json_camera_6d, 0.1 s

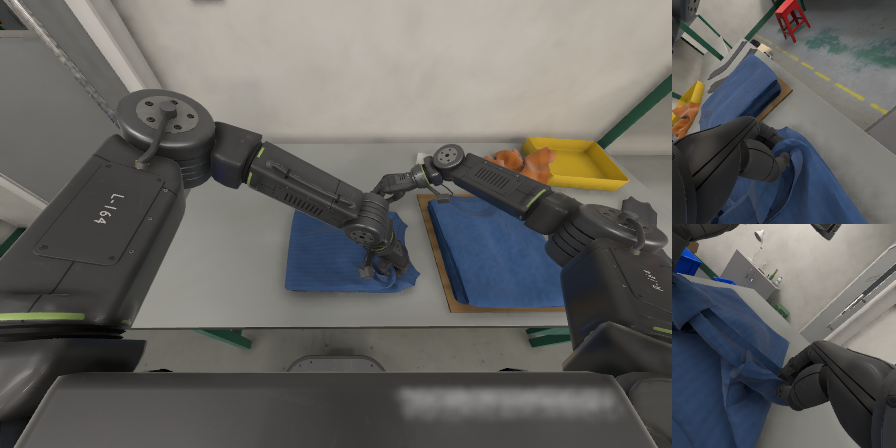R 131 -55 646, -30 55 78, -95 -17 -25, 0, tips 11 39 102, 18 48 106, 3 54 105, -10 45 102, -23 45 92. L 112 113 527, -20 57 80, -98 -11 -16, 0, tips 14 -48 98, 17 -60 105, 3 -58 105, -11 -56 102, -23 -56 92. Base. Head 0 54. Camera 704, 0 -58 -82
{"right": {"position": [0.131, -0.055, 0.646], "rotation": [0.005, 0.817, -0.576, -0.955, -0.168, -0.246], "gripper": 0.000, "thumb": [0.011, 0.039, 0.102], "index": [0.018, 0.048, 0.106], "middle": [0.003, 0.054, 0.105], "ring": [-0.010, 0.045, 0.102], "little": [-0.023, 0.045, 0.092]}, "left": {"position": [0.112, 0.113, 0.527], "rotation": [0.005, 0.814, -0.581, -0.980, -0.110, -0.163], "gripper": 0.000, "thumb": [0.014, -0.048, 0.098], "index": [0.017, -0.060, 0.105], "middle": [0.003, -0.058, 0.105], "ring": [-0.011, -0.056, 0.102], "little": [-0.023, -0.056, 0.092]}, "base": [0.000, 0.000, 0.000], "head": [-0.002, 0.951]}

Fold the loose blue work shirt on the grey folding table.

{"right": {"position": [0.136, -0.047, 0.659], "rotation": [0.005, 0.817, -0.577, -0.973, -0.130, -0.191], "gripper": 0.000, "thumb": [0.017, 0.064, 0.087], "index": [0.016, 0.026, 0.096], "middle": [0.004, 0.047, 0.102], "ring": [-0.010, 0.045, 0.102], "little": [-0.023, 0.045, 0.092]}, "left": {"position": [0.117, 0.121, 0.539], "rotation": [0.005, 0.813, -0.582, -0.988, -0.086, -0.129], "gripper": 0.000, "thumb": [0.016, -0.060, 0.090], "index": [0.017, -0.044, 0.100], "middle": [0.004, -0.049, 0.102], "ring": [-0.011, -0.054, 0.102], "little": [-0.023, -0.057, 0.092]}, "base": [0.000, 0.000, 0.000], "head": [-0.001, 0.951]}
